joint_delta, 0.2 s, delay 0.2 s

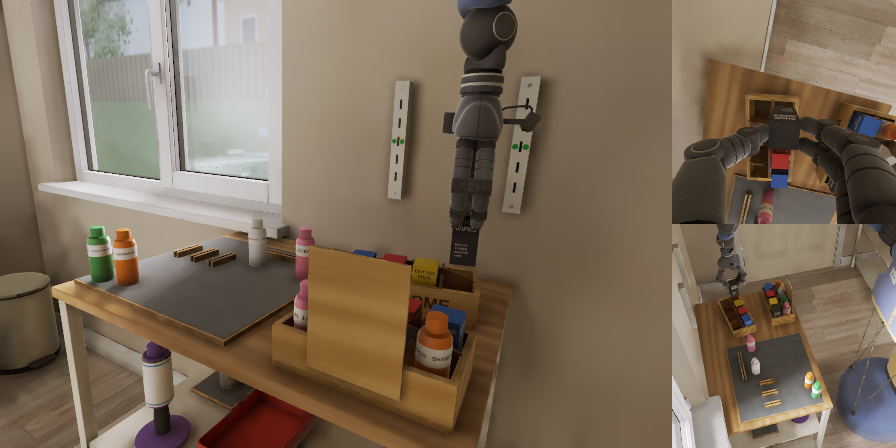R joints 117 49 -125 97 -73 14 -56, 790 -419 185, 0 -1 -100, -98 -20 0, 35, tips 0 -29 176, 15 28 178, -15 29 178. Torso joints 632. Base. Camera 178 -525 300, 85 48 -24, 50 -87 4

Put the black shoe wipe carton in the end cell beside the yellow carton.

R464504503492527486501485t500506499i500494498m500496498 B500500500
